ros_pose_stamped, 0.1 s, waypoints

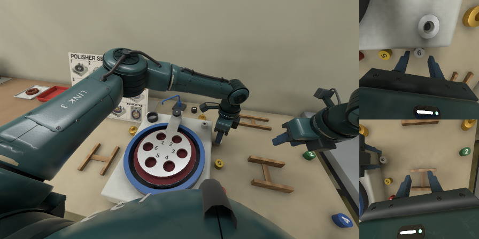R 404 -248 936, 34 5 -94, 16 -99 0, 43. L 470 -75 838, 0 0 -100, 96 -27 0, 47. Base. Head 12 45. Camera 109 17 1266, 69 15 -71, 21 -98 0
right_pose: {position: {x: 0.4038, y: -0.2481, z: 0.9365}, orientation: {x: -0.982, y: -0.079, z: -0.173, w: 0.014}}
right_gripper: {position: 0.0427}
left_pose: {position: {x: 0.4701, y: -0.0751, z: 0.8381}, orientation: {x: 0.796, y: 0.605, z: -0.001, w: 0.001}}
left_gripper: {position: 0.0475}
base: {forward: 0.0000, left: 0.0000, turn_left: 0.000}
head: {pan: 0.210, tilt: 0.785}

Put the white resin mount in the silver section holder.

right_pose: {position: {x: 0.4039, y: -0.2477, z: 0.9361}, orientation: {x: -0.982, y: -0.079, z: -0.172, w: 0.014}}
left_pose: {position: {x: 0.4707, y: -0.0746, z: 0.8382}, orientation: {x: 0.794, y: 0.608, z: 0.004, w: 0.001}}
base: {forward: -0.0001, left: 0.0001, turn_left: 0.000}
head: {pan: 0.203, tilt: 0.778}
